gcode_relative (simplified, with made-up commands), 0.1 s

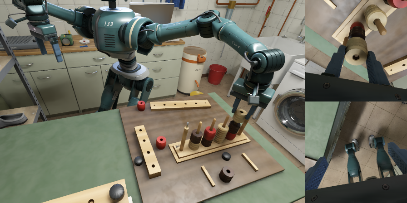R 416 21 268, 0 0 -100, 0 -100 0, 110. L 155 757 169, -14 1 -99, -11 -99 0, 38. Base. Camera 706 734 544, -66 -44 -61, -58 81 4

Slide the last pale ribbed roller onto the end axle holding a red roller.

T2 G91 G1 X0.1 Y-0.1 Z-6.1 A0.0 B0.0 C0.0 S28.5
